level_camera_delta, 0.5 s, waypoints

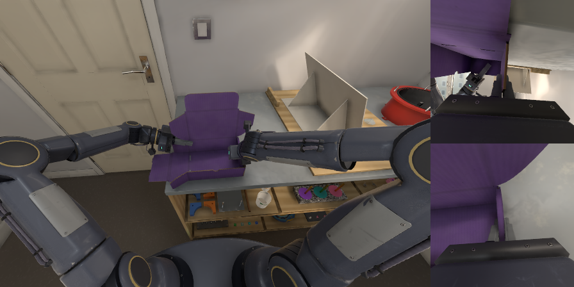R 100 526 412, -4 85 53, 100 0 8, 9. L -108 498 457, 94 33 8, -10 3 99, 3. Base. Head -4 48. Camera 560, 0 74 67, 100 0 0

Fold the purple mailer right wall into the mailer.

R497505501500501501497 L501500500500500500497 B500500500
